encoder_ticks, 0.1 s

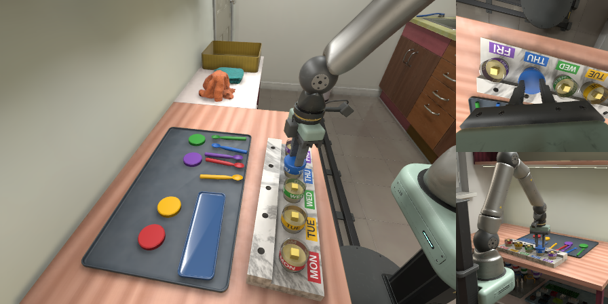R joints 15 17 8 127 -4 36 -18, 425 -48 90, 1 0 -100, -25 97 0, 30. Torso joints 476. Base. Camera 549 442 491, 10 -77 -63, -99 -13 1
2216,2236,2144,3495,2004,2459,1842,30,476,0,0,2048

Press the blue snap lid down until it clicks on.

2213,2256,2141,3499,1999,2438,1846,30,474,0,0,2048
